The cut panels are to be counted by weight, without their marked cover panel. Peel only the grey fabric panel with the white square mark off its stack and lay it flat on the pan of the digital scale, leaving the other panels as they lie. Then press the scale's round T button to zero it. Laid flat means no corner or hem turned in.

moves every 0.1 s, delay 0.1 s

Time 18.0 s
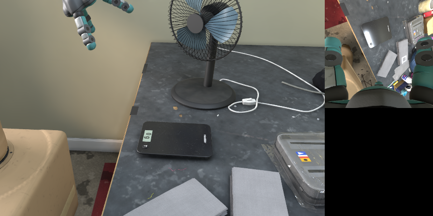C530 R459555451554583510558471423133t500420620i570540620m430540620e358495366

hold
R500502500
R500509500e500509500
R500518500e500518500
R500524500e500523500
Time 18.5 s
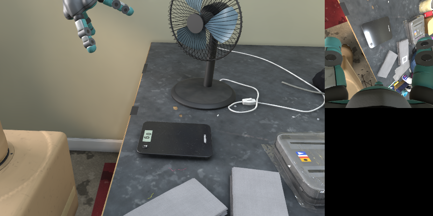C530 R459558451554583510558471423133t500420620i570540620m430540620e358496366

R500526500e501522501
R500525500e500522501
R500519500e500522500
R500510500e499518499
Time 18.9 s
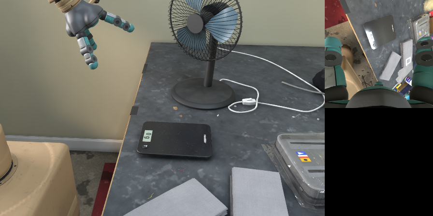C530 R459569451554583510558471423133t500420620i570540620m430540620e358505366

hold
hold
hold
hold
